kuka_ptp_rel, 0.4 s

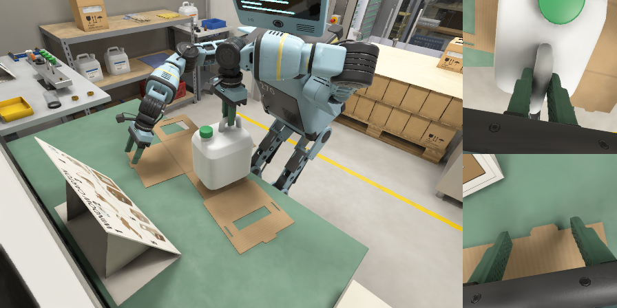R joints 123 6 -116 52 -97 54 56, 749 -95 851, 50 -4 -86, -5 -100 2, 70. L joints -21 146 65 98 -58 86 54, 496 173 1064, -1 -1 -100, -4 -100 1, 18. Torso joints 373. Base. Camera 929 746 1503, -48 -61 -63, -81 59 4

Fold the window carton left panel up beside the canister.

R: PTP_REL {A1 -1.04, A2 -0.89, A3 -0.30, A4 -1.84, A5 -0.44, A6 -0.51, A7 0.09}
R: GRIP(62.3)
L: PTP_REL {A1 -0.61, A2 0.32, A3 -0.76, A4 0.81, A5 -0.91, A6 -1.29, A7 0.61}
L: GRIP(0.0)
